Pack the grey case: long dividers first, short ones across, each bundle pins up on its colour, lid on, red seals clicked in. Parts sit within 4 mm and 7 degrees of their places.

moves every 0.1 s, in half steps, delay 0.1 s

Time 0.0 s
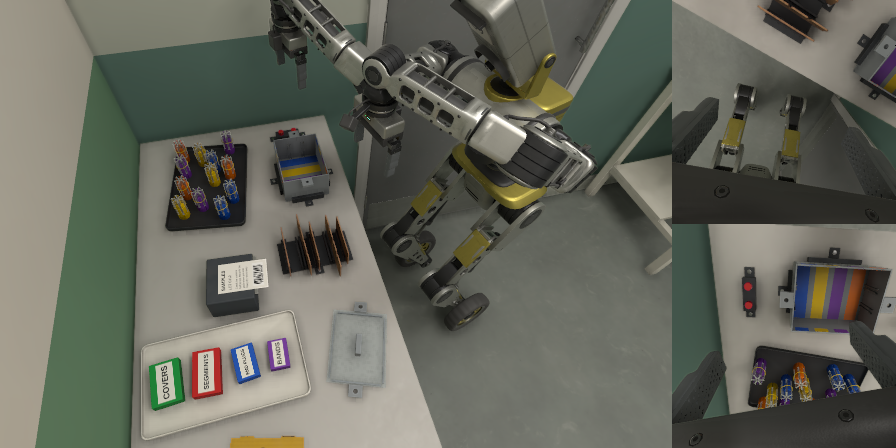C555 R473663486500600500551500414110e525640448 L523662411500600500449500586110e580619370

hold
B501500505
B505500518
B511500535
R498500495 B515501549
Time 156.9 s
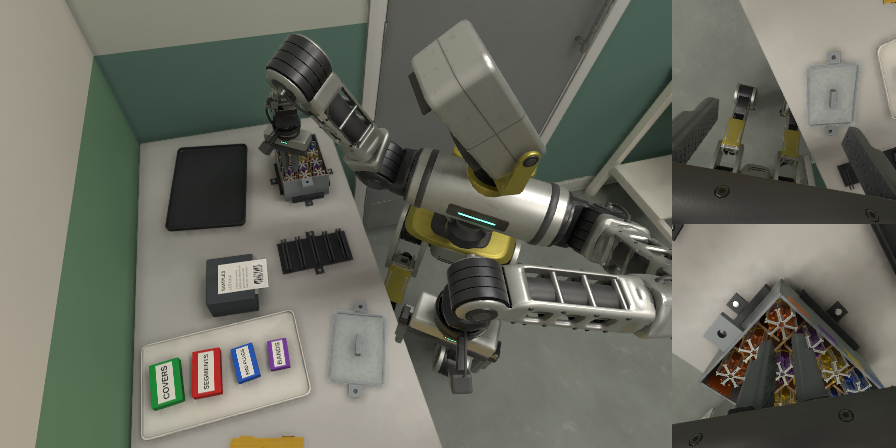C555 R472708446500600500405500532015e487600398 L543662305500600500407500538110e614619306

R500498500e500500498
hold
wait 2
B499500499
B492500490
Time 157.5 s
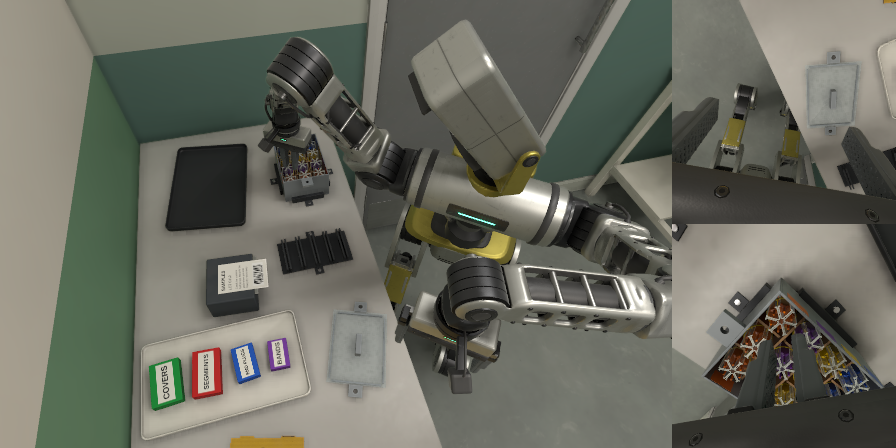C555 R472706446500600500405500532015e487600397 L543662305500600500407500538110e614619307

B479501474
R502500504 B465501456
R503500506 L499496506 B455502444
L498498504 B451502440
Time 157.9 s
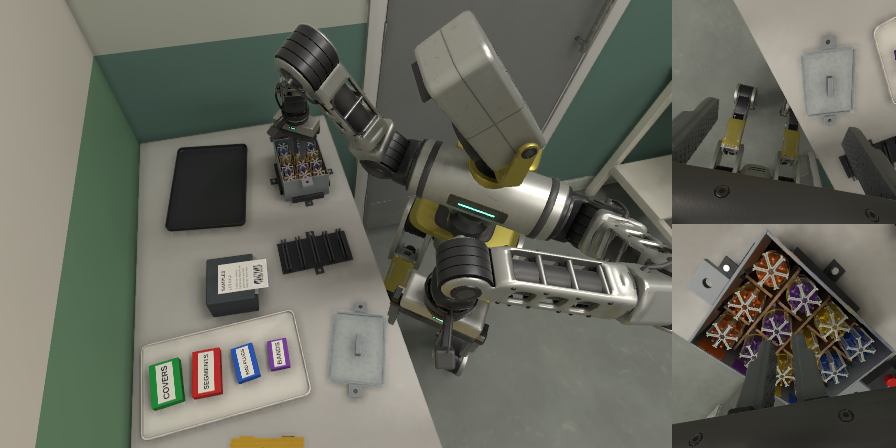C555 R479706461500600500408500539015e491600412 L539662315500600500410500545110e610619312

L500500502 B454502443
R500500500 B463502453
B475502469
R498498496 L499502494 B489501488
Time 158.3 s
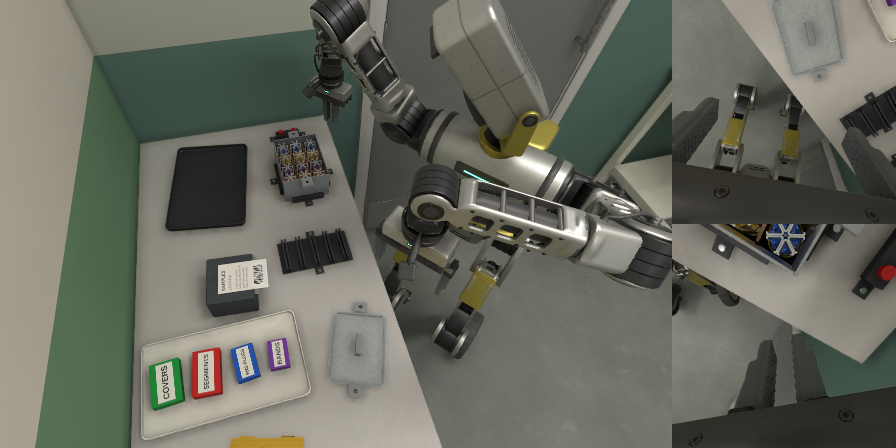C555 R501707496500600499416500554015e503600445 L535661342500600500419500559110e604619326

R497498494 L501502494 B496500505
B492499520
B482499534
R502500502 B473499546
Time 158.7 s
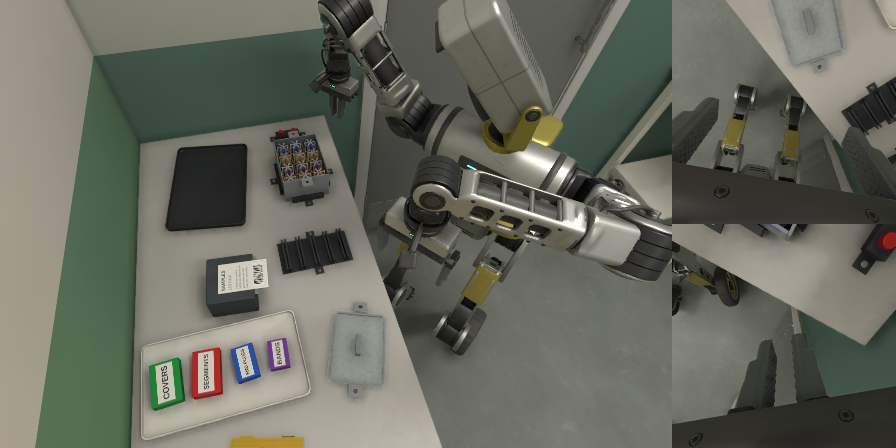C555 R503706498500600500416500554015e506600448 L537662344500600500419500559110e607619330

B467499556
R498500498500498500500 L502500498 B462498564
B459497569
B457497573
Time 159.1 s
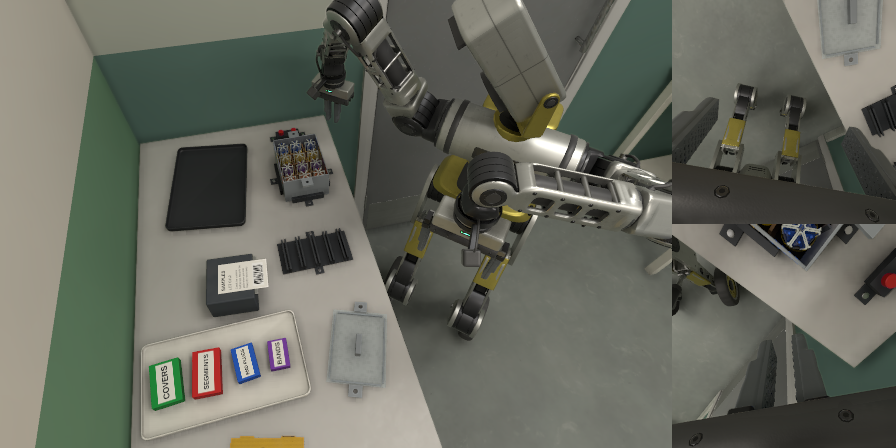C555 R499706493500600500408500539015e511600444 L559662347500600500411500545110e630619344

B457497574
B459497572
B462498566
B466498559
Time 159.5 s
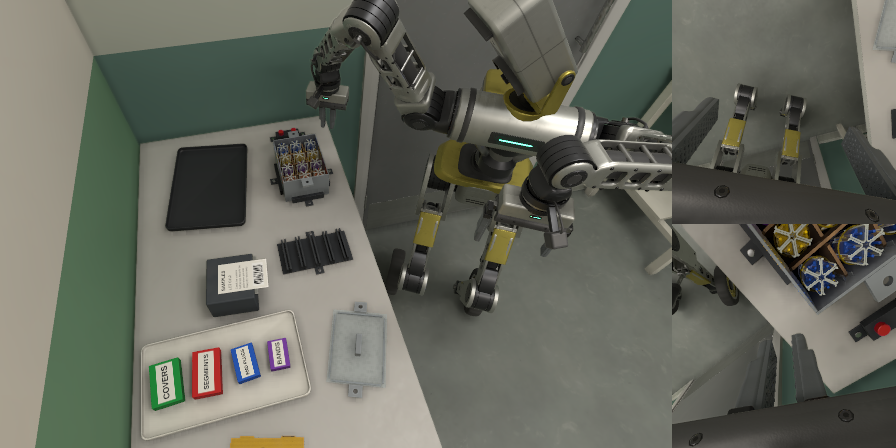C555 R496706486500600500401500517015e518600440 L587661357500600500403500524110e657619369

B471498550
B478499539
R500500500 B485500526
R500500500 L498502499 B493500513
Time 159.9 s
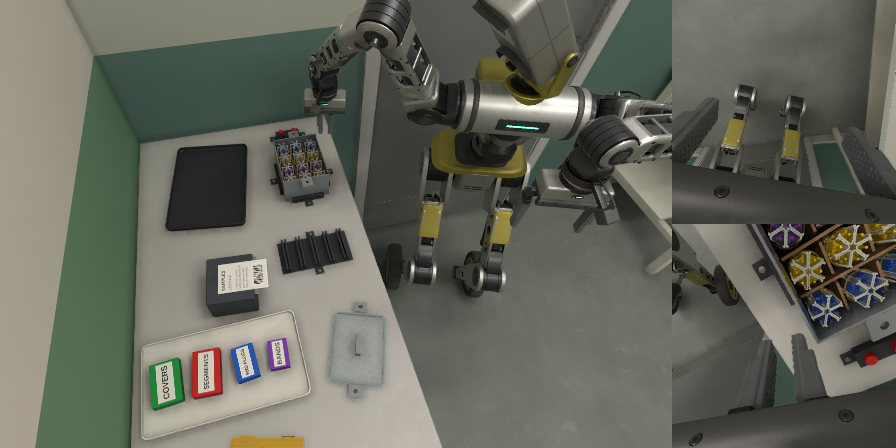C555 R494706480500600500400500501015e524600438 L605661367500600500400500508110e672619390

R499500502
L496500498
hold
R502500501
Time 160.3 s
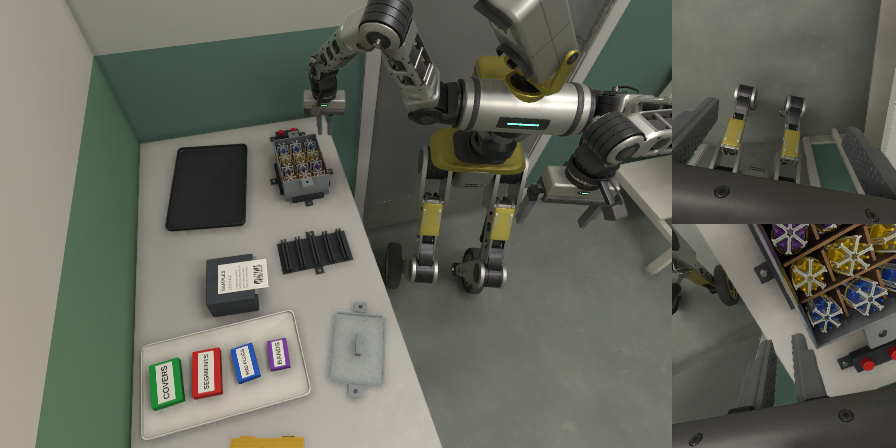C555 R494706479500600500400500499015e524600438 L607662368500600500400500506110e673619393

hold
hold
R503500484500500500522
R507500463
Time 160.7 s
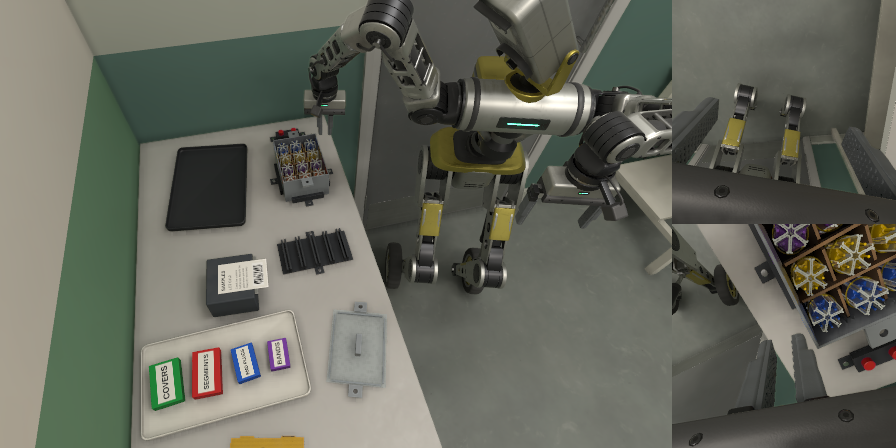C555 R494706479500600500400500499015e524600438 L607661368500600500400500506110e673619393

R511500432500502500500
R515500405
R519502389500502500500
R520502383
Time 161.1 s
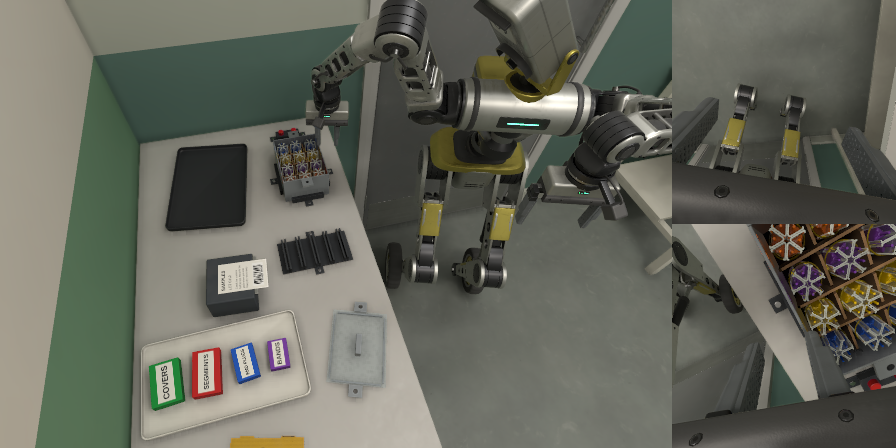C555 R497707465500600500400500500037e532600429 L607661369500600500400500506110e673619393

R520500378498502499500
R521500376498502499500
R521500376
R521500376497502501500
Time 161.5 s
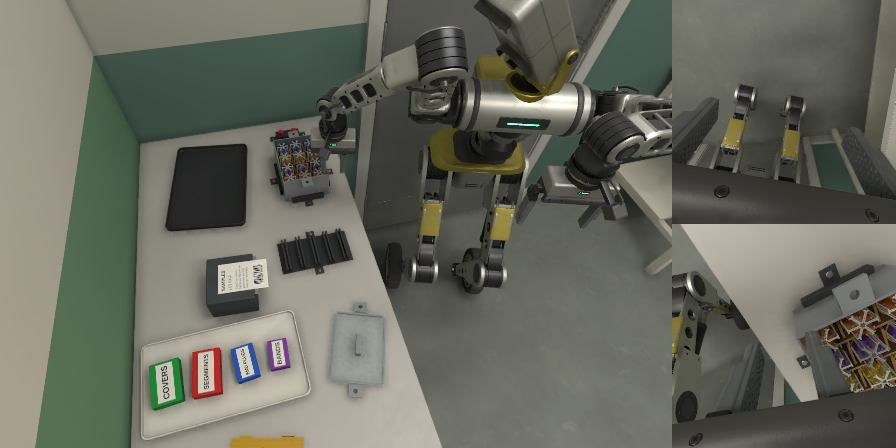C555 R501707440500600501400500501037e550605414 L607661368500600500400500506110e673619393

R521500376497504501500
R521500376498504499500
R519500376
R519500376498502499500
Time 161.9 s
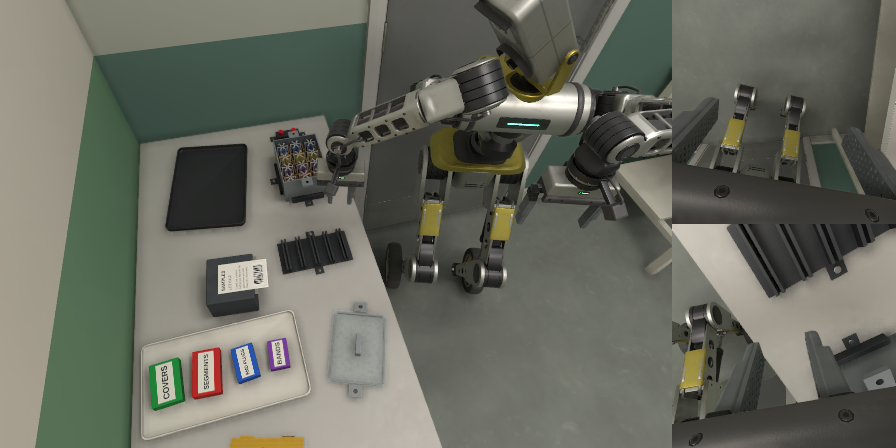C555 R506707413500600501400500503037e566613405 L607661368500600500400500506110e673619393

R519500376
R519500376497502501500
R518500377
R520500378498502499500
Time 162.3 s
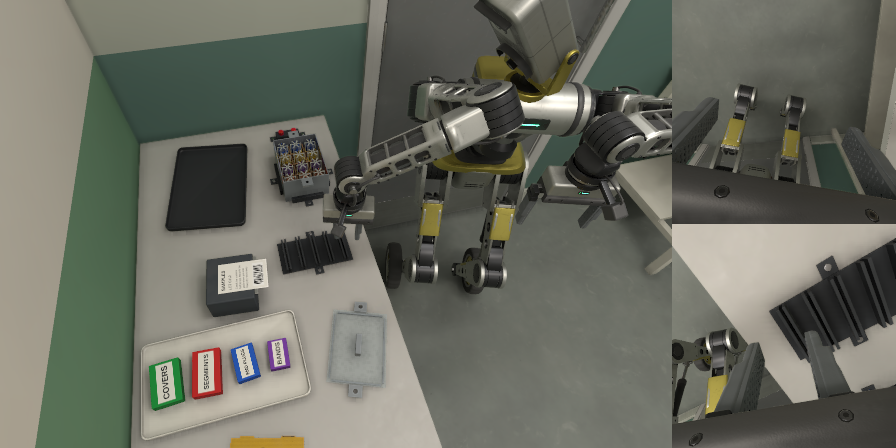C555 R510707386500600501400500505037e574622400 L607661368500600500400500506110e673619393

R519500376
R519500376498502499500
R517500379
R517502384499502502500
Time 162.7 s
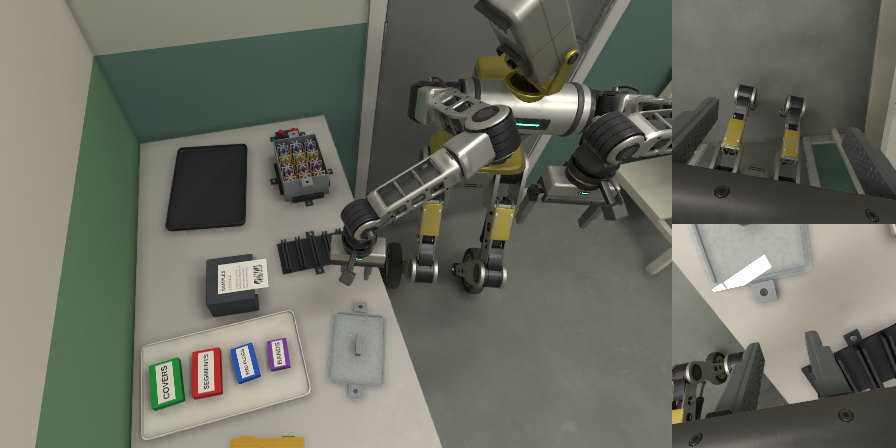C555 R515708360500600501400500506037e573630395 L607661368500600500400500506110e673619393

R515506398499504502500
R511512419
R506514447
R501514471
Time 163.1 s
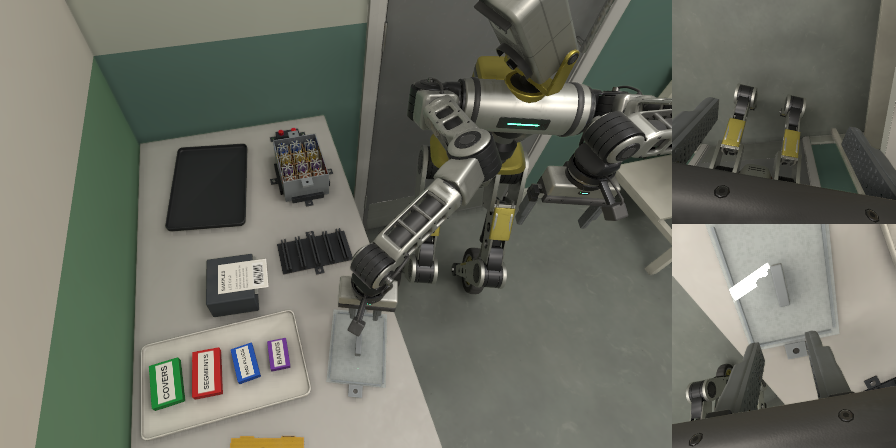C555 R519710338500600501400500508037e566640389 L607661368500600500400500506110e673619393

R499508488
hold
hold
hold
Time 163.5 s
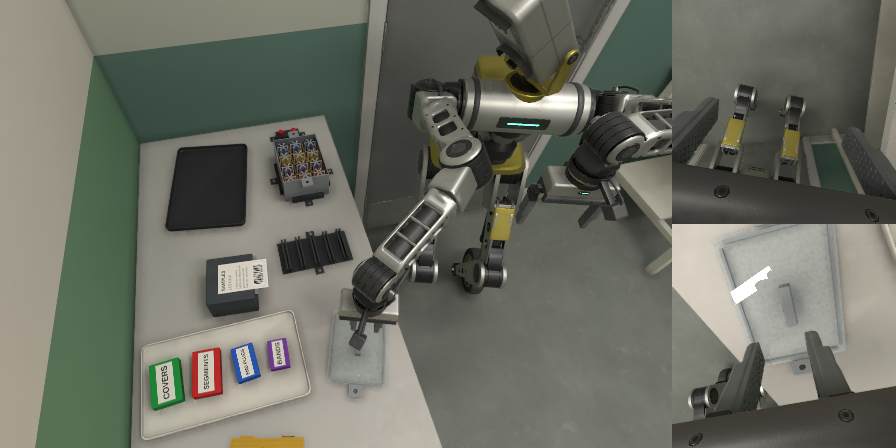C555 R519712334500600500400500508037e564643388 L607661368500600500400500506110e673619393

hold
R494506490
R486514482
R486530484
R490542488
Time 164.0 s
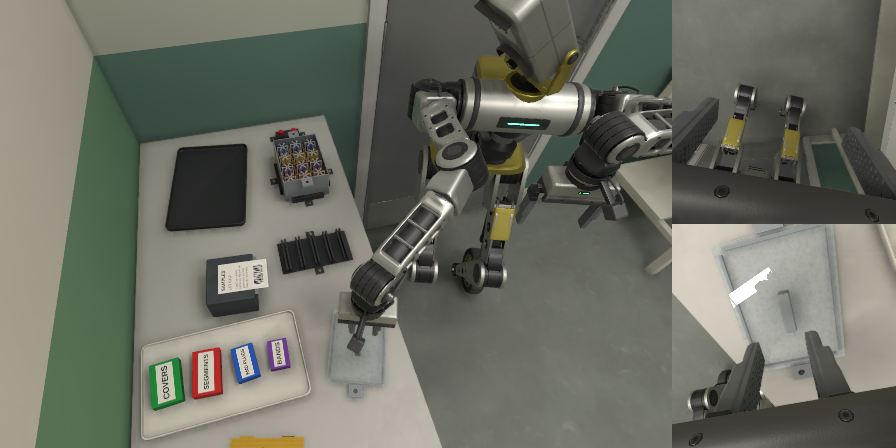C555 R518713332500600500400500508037e561645388 L607661369500600500400500506110e673619393

R496546494498500499500
R499548497
R500548500
R500544500
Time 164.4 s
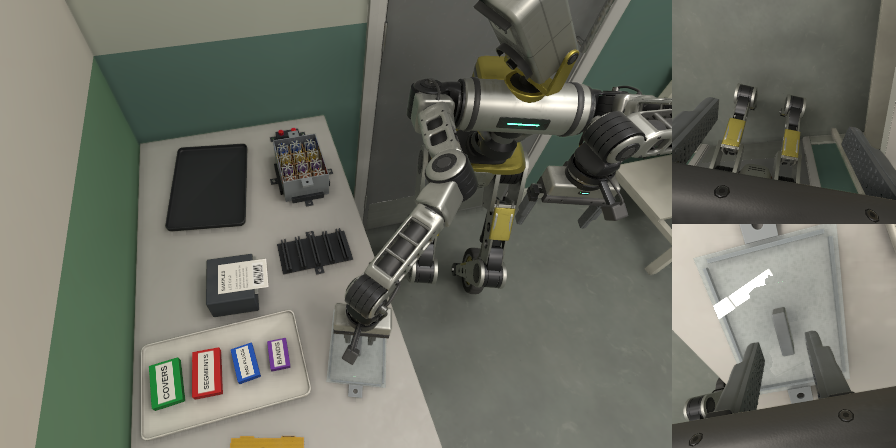C555 R516723330500600500400500508037e559651386 L607661369500600500400500506110e673619393

R500536500
R500524500
R500512500
hold
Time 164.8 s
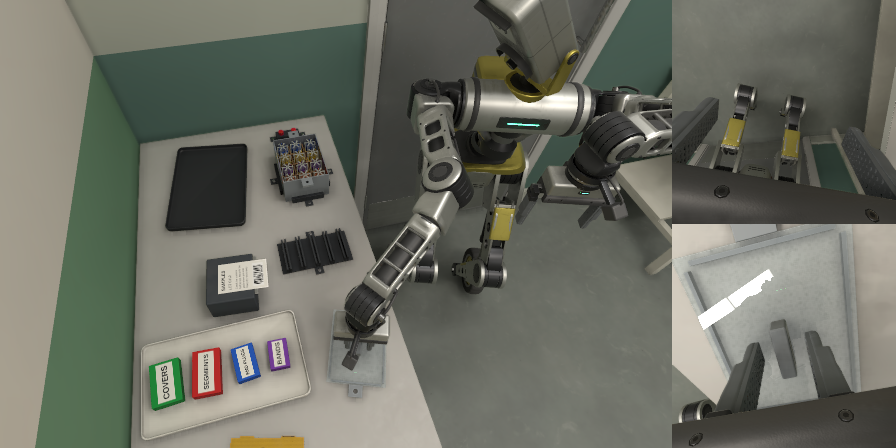C555 R516731330500600500400500508037e558655386 L607661368500600500400500506110e673619393

hold
hold
R500500500500502500471
hold
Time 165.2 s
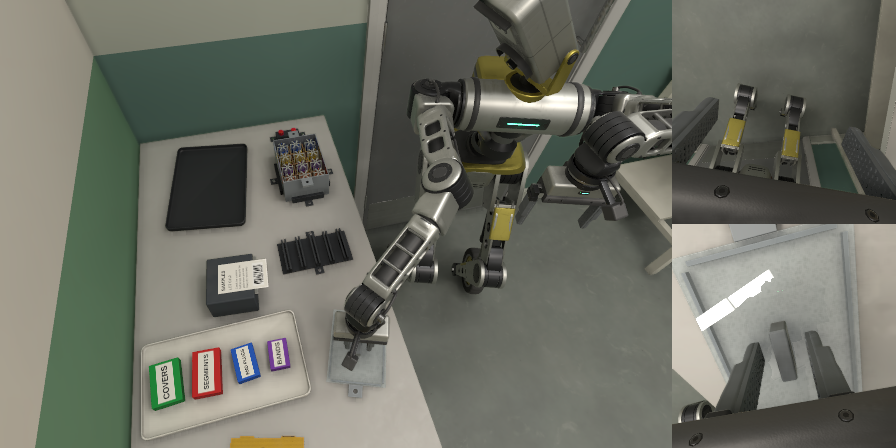C555 R516731330500600500400500508034e558656386 L607661368500600500400500506110e673619393

R500500500500500500500
hold
R500492500
R500476500500500500495
R500448500
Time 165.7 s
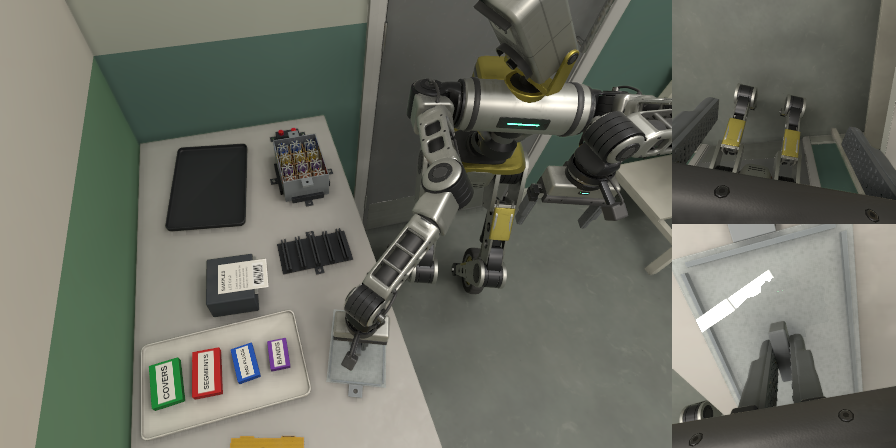C555 R516731330500600500400500509012e558655386 L607661368500600500400500506110e673619393

R500418500
R497408510
R491420527500498500500e514442513
R482444556500496500500e523442516
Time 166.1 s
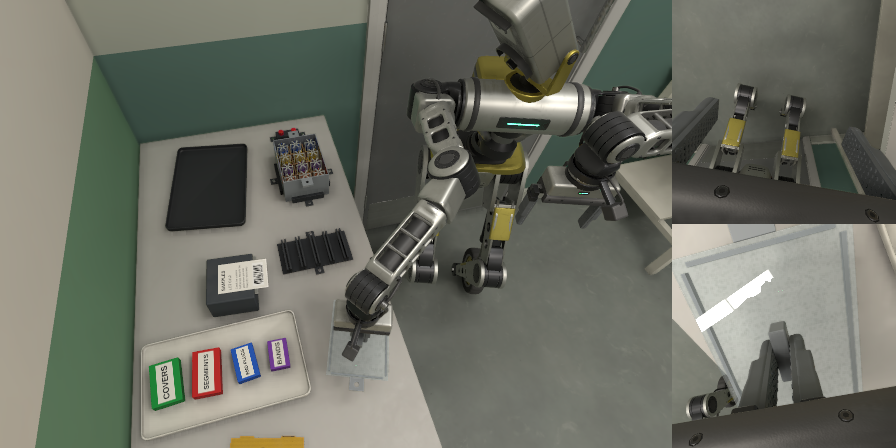C555 R516716331500600499400500509012e560647387 L607661368500600500400500506110e673619393

R473470587e532444520
R469488608502494501500e530448521
R466498615502490501500
R464500618500490500500
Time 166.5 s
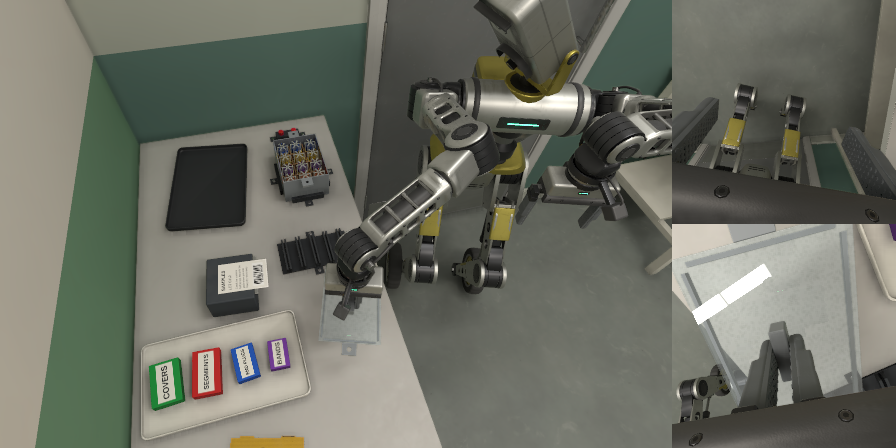C555 R511708348500600499400500505012e566634392 L607661368500600500400500506110e673619393

R464500618501492498500
R462500617503492499500
R462500617502490501500
R465500617502490501500
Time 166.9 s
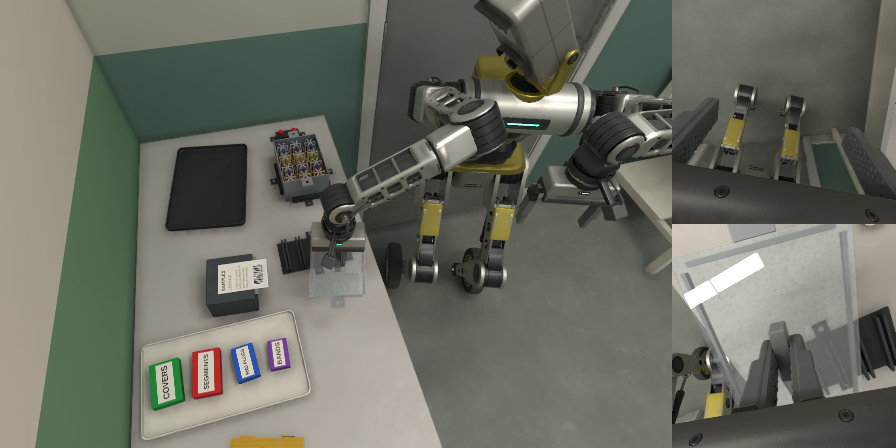C555 R503708374501600499400501498012e566625396 L607661369500600500400500506110e673619393

R465498617502492501500
R463500616500492500500
R463500616500490500500e443462530
R465500617502490501500e439464534
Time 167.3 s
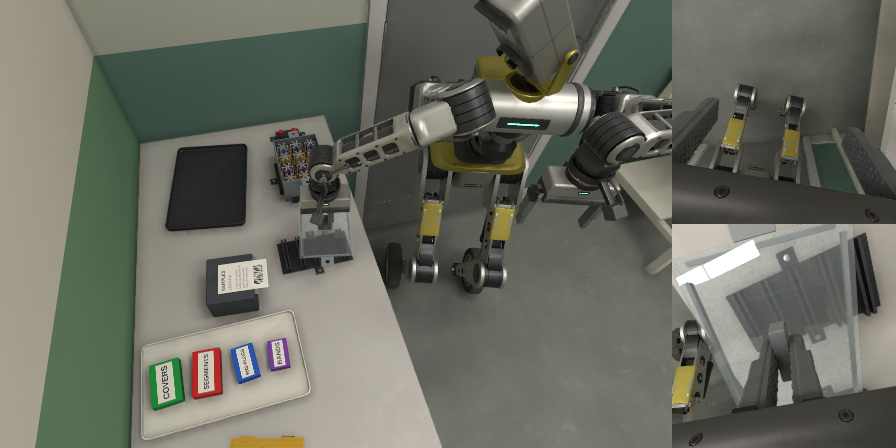C555 R495708400500600499400500492012e558618401 L607661368500600500400500506110e673619393

R465498617502490501500
R465498617502490501500
R462500617502492501500
R463500616500492500500
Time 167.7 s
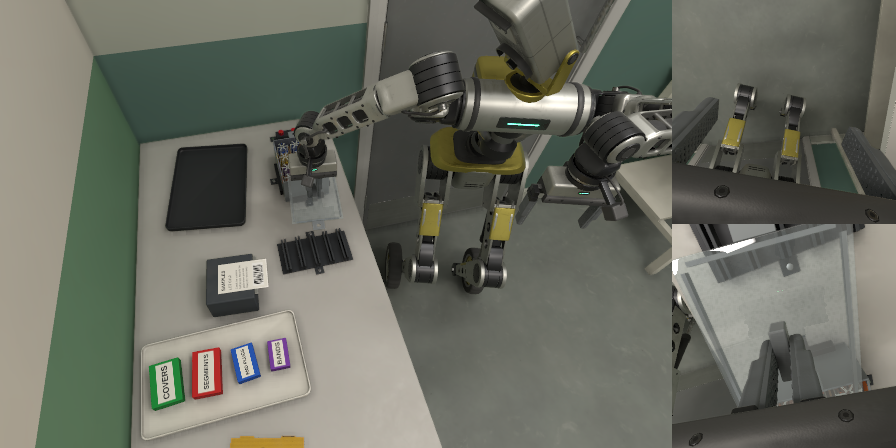C555 R488708425500600500401500484012e544610409 L607661368500600500400500506110e673619393

R464498614500490500500
R466498606502490501500
R472498589502492501500
R479498565
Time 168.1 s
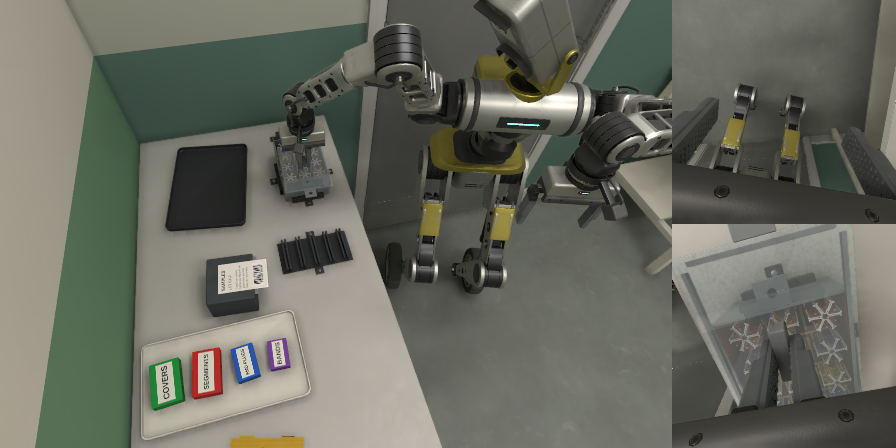C555 R480708450500600499403500477012e528606422 L607661369500600500400500506110e673619393

R485498544502498501500
R493500523
R496500507
hold
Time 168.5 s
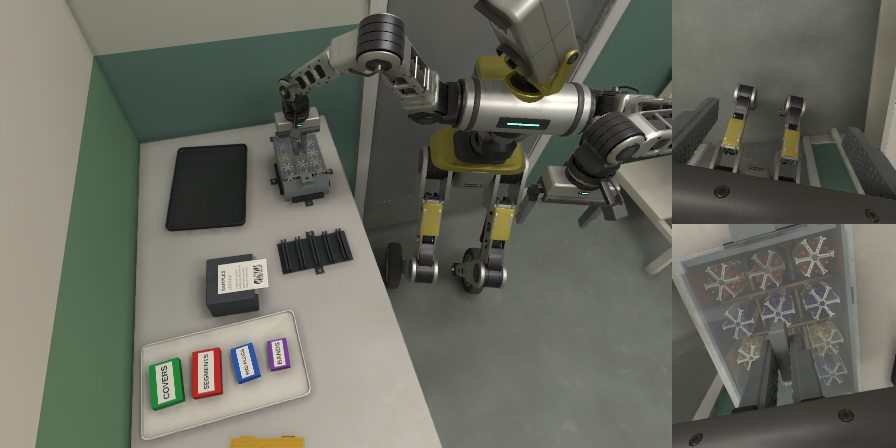C555 R477708461500600500403500475012e522606429 L607661369500600500400500506110e673619393

hold
R501506498500498500500
R501514498
R501518498
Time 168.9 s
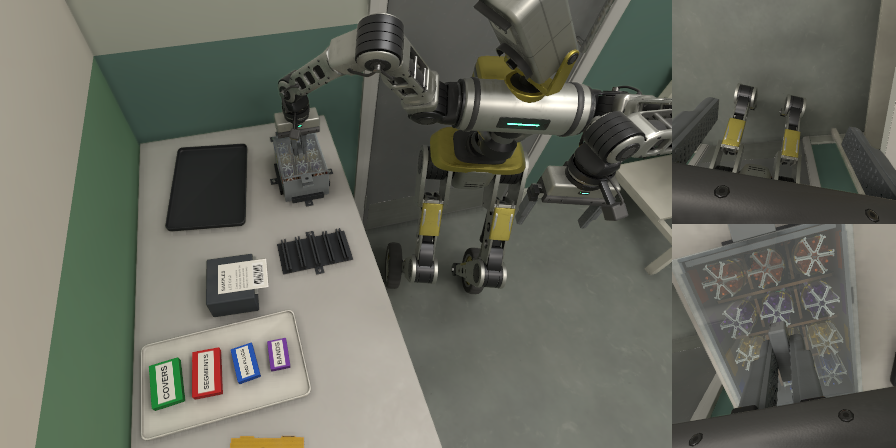C555 R477709461500600500403500474012e521606429 L607661368500600500400500506110e673619393

R500516500
R500510500
hold
R500502500500500500500
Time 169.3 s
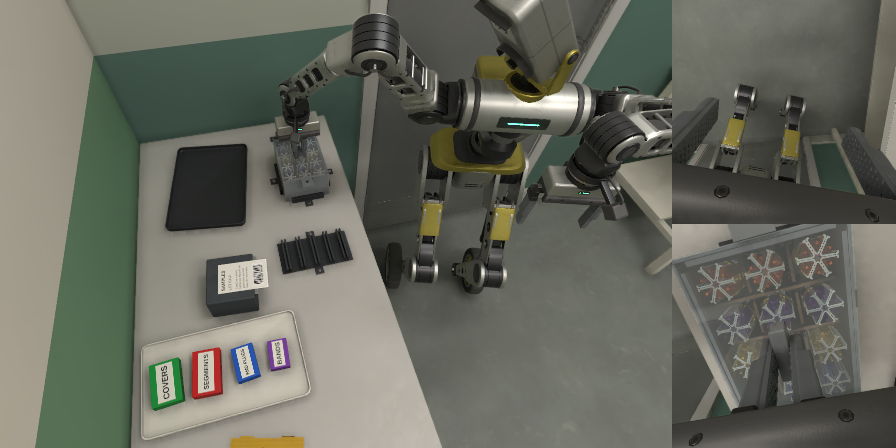C555 R477711461500600500403500474012e519607430 L607661368500600500400500506110e673619393

hold
R500500500
hold
hold
hold
R500500500500500500518
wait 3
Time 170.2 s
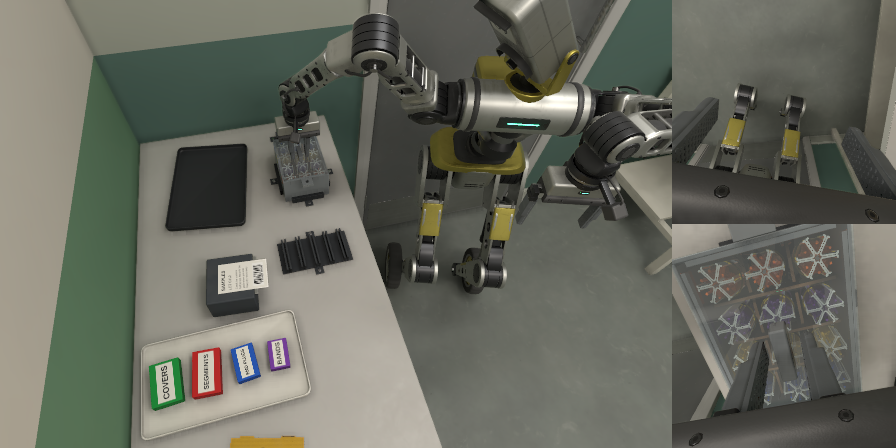C555 R477711461500600500403500474030e519607430 L607661368500600500400500506110e673619393

hold
R500488500
R500472500
R491462518500502500500
R480462541500506500500
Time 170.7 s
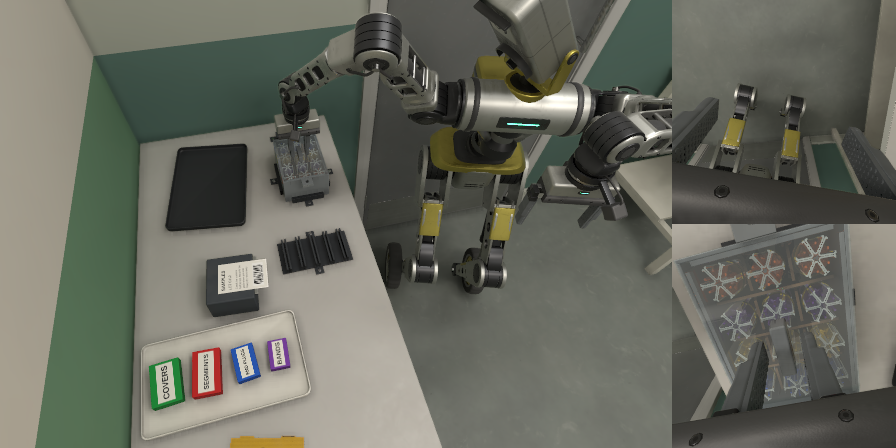C555 R477708461500600500403500474030e521606429 L607661368500600500400500506110e673619393

R466474574500524500500
R454488602500544500500
R447500617500556500500
R446506618500558500500e417560546
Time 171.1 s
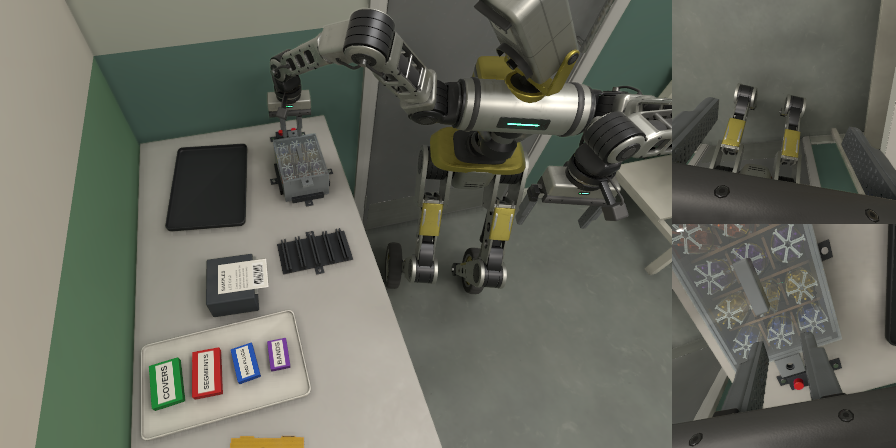C555 R470702476500600500400500492030e515608435 L607661368500600500400500506110e673619393

R452516606500544500500e420572536
R459532589501524503500e430574537
R474552557501510503500
R490566524
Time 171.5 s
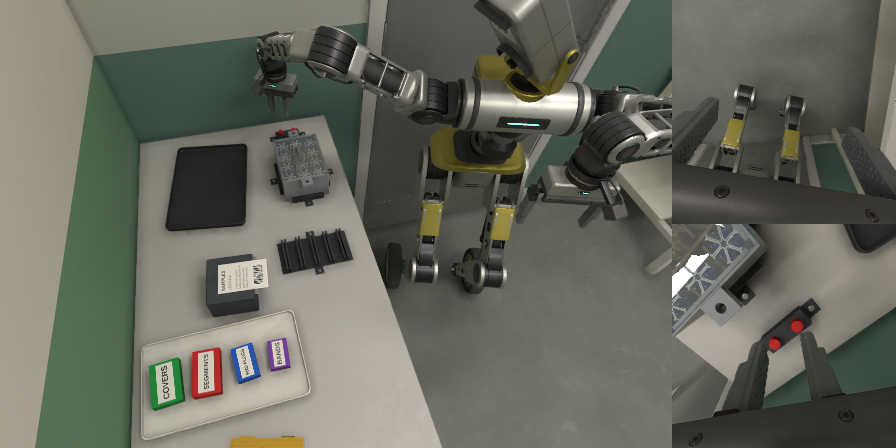C555 R459706499500600499403500524030e498622445 L607661368500600500400500506110e673619393

R496558505
R498542499e488522501
R500522500e493518492
Re497508496
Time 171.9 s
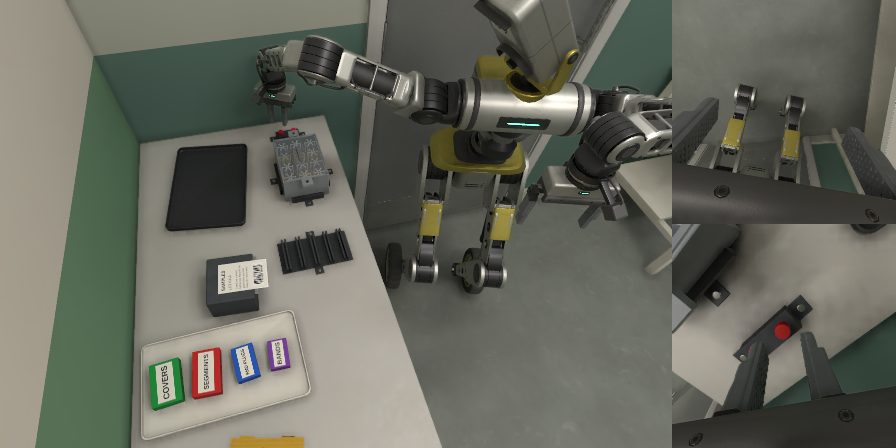C555 R458718502500600499403500526030e493629449 L607661369500600500400500506110e673619393

hold
hold
R503518499
R503536499501500498500
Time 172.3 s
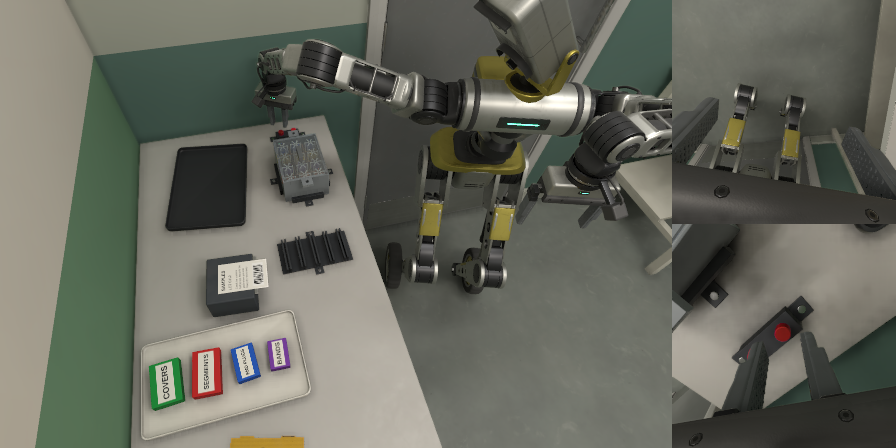C555 R458719502499600500403499526030e492630449 L607661368500600500400500506110e673619393

R502540501
R500534500
R501520498
hold
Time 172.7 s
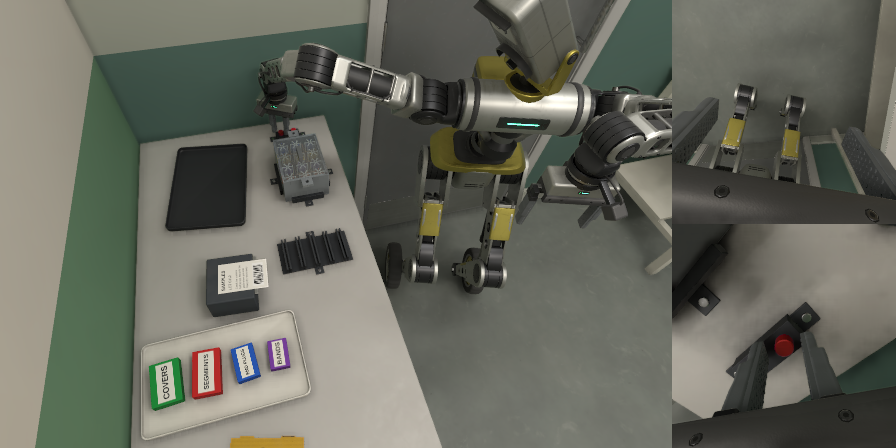C555 R458727502500600500403500526030e491633450 L607661369500600500400500506110e673619393

R500500500
hold
R500500500500500500470
hold
hold
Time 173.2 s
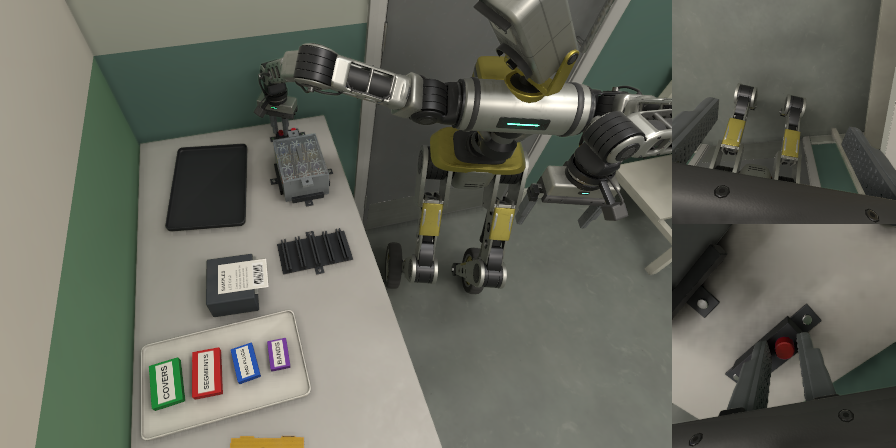C555 R458728502500600500403500526015e490633450 L607661368500600500400500506110e673619393

hold
R500498500
R500484500
R500464500
R502434496
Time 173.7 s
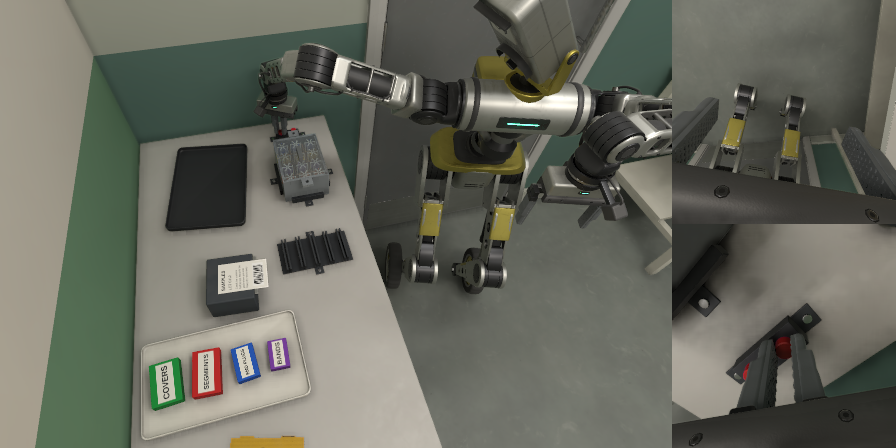C555 R458726502500600500403500526014e491633450 L607661369500600500400500506110e673619393

R508410488
R523414467
R538434445
R545464435
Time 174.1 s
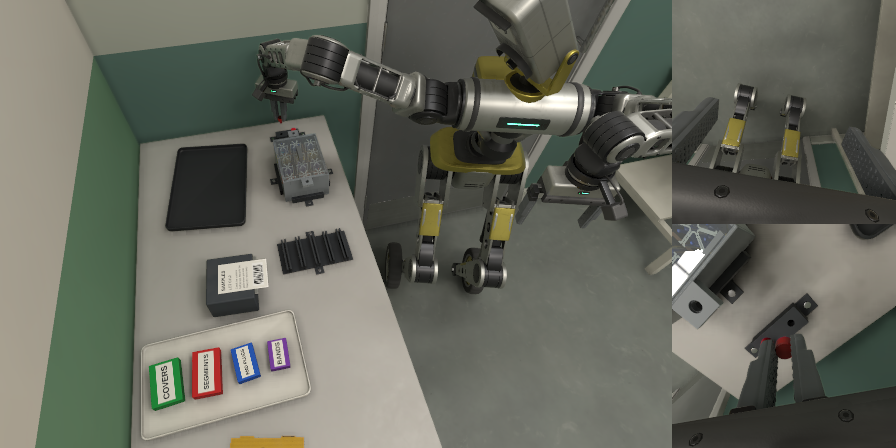C555 R461710498500600500403500526014e497624444 L607661369500600500400500506110e673619393

R544486437500500500500
R532498453
R519500471
R509502487
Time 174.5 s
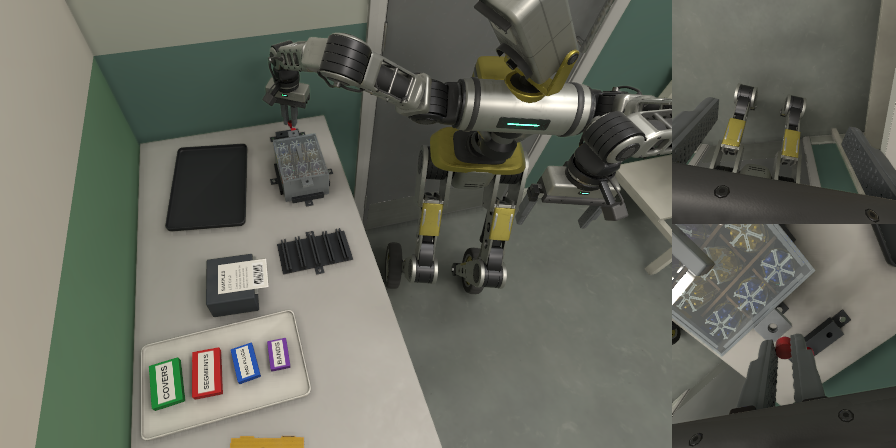C555 R470705486499600501403499526014e506617432 L607661368500600500400500506110e673619393

hold
hold
hold
hold
R500508500
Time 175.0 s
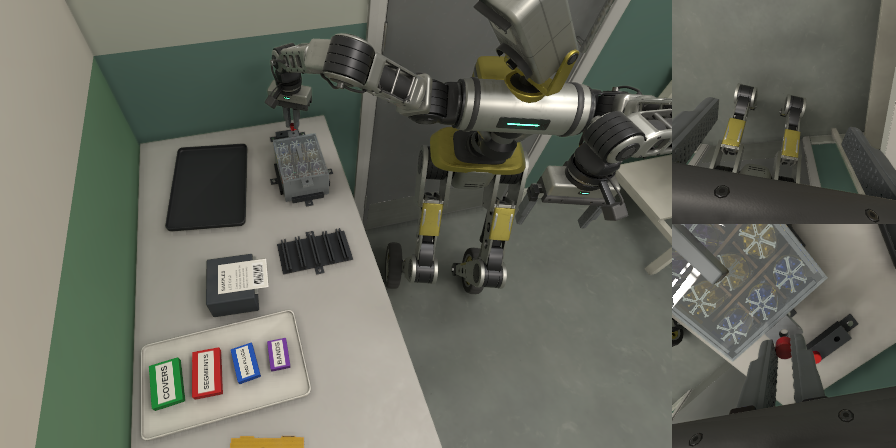C555 R471705484500600500403500526014e507617431 L607661368500600500400500506110e673619393

R500514500
R498518499
R498520499
R499520502
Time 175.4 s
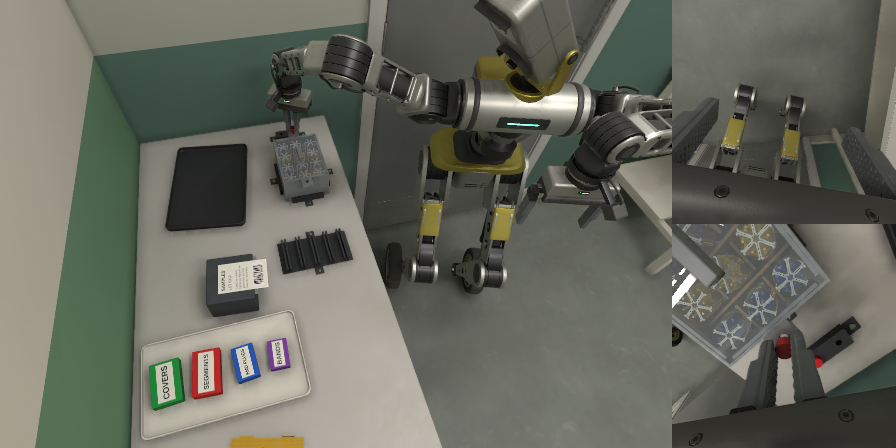C555 R471708484500600500403500526014e506617432 L607661368500600500400500506110e673619393

R499520502
R500518500
R500522500
R500524500
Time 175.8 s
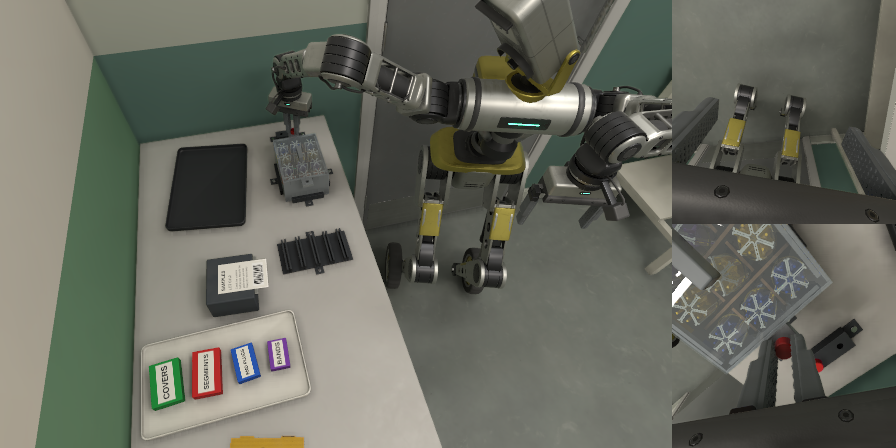C555 R470710484499600500403499525014e505618433 L607661368500600500400500506110e673619393

hold
hold
R501512503
R502502501
hold
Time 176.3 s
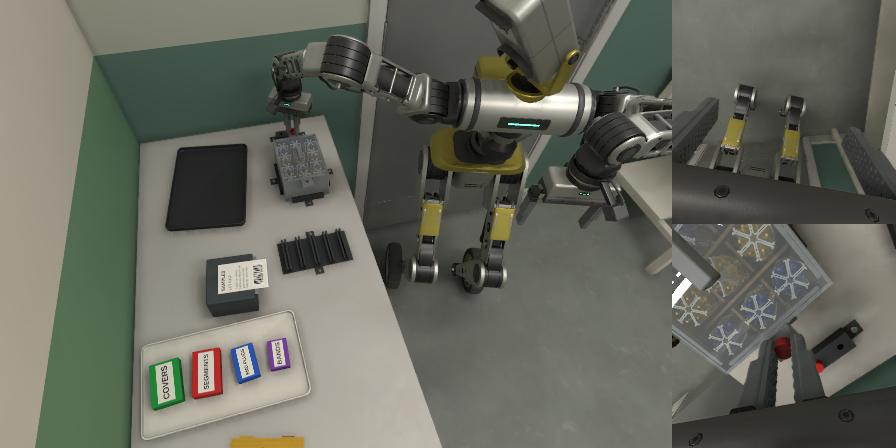C555 R470710484500600500403500525014e505618433 L607662368500600500400500506110e673619393

hold
R501500503
hold
R499500502500500500516
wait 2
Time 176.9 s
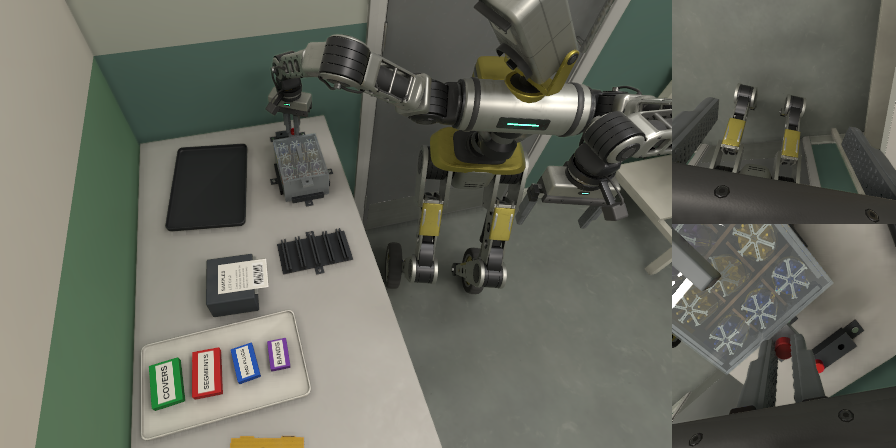C555 R471710484500600500403500525026e505618433 L607661368500600500400500506110e673619393

R500500500
R500498500
R500486500
R499472502
R499466515500502500500
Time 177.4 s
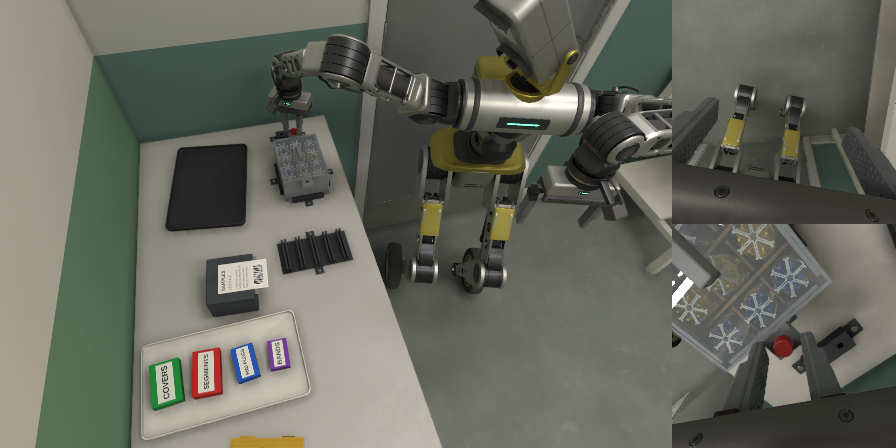C555 R470709484500600500403500526030e506618433 L607661369500600500400500506110e673619393

R496466536501508498500
R492482565501522498500
R489500586500532500500
R491524578498524499500
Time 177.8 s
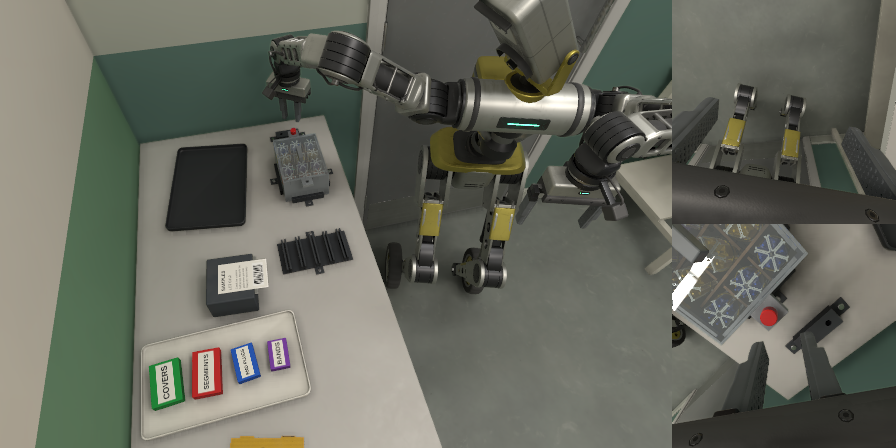C555 R470702492500600501406500533030e504618436 L607661368500600500400500506110e673619393

R492544556
R497558530
R500562509
R500548500
